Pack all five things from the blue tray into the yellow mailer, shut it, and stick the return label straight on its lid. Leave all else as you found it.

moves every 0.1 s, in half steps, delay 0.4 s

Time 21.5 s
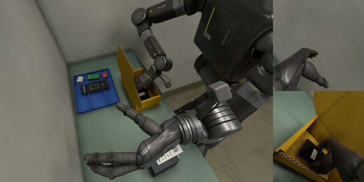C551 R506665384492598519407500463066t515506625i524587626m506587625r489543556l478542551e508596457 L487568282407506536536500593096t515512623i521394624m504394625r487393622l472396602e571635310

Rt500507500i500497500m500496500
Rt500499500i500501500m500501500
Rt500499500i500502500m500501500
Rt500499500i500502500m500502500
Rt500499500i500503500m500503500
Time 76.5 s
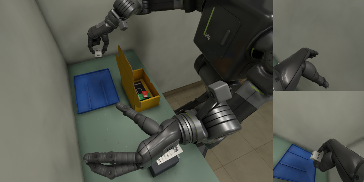C551 R461597392483598495404482478015t515526624i515566625m506545562r490542556l478542551e509580474 L487568282407506536537500593096t515512623i521394624m504394625r487393622l472396602e571635310

R603548485509486480500e495490496
R584582482510492483500e498512490
R561612483510500489500
R542624487507508494500
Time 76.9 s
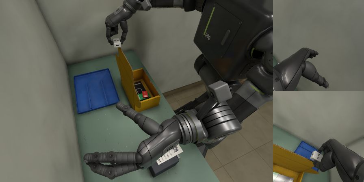C551 R484589392494600494405492470015t515526624i515566625m506545562r490542556l478542551e508577474 L487568282407506536537500593096t515512623i521394624m504394625r487393622l472396602e571635310

R528632493505518498500
R518632500504526502500
R513628506501532503500e528572491
R510620511500536504500e529564494
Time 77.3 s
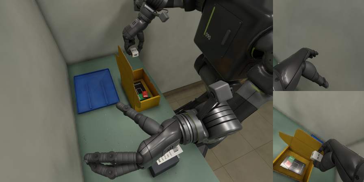C551 R498603389502600499406502466015t515526624i515566625m506545562r490542556l478542551e508579472 L487568282407506536536500593096t515512623i521394624m504394625r487393622l472396602e571635310

R507590512497530505500
R505562509497522505500
R502530505498512504500
hold
